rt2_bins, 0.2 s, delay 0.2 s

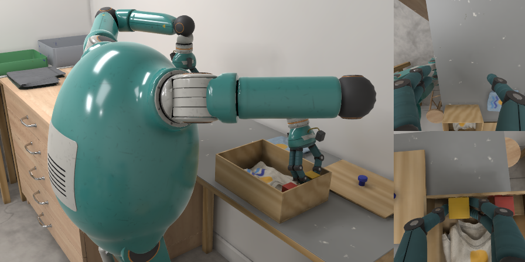R 384 -288 86, 0 -40 -92, -100 2 -1, 31, tips 0 -25 145, 12 24 146, -12 23 146. L 340 263 197, 0 1 -100, 100 -8 0, 105, tips 0 62 146, 12 -60 147, -12 -61 147. Base. Camera -504 -937 677, 55 73 -40, 80 -60 1

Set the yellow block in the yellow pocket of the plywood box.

0 128 128 127 128 128 128 222 128 128 128 128 128 128 128 128 128 128 128 128 128 128 128 41 128 128 128 128 128 128 128 128 128 128 128 128
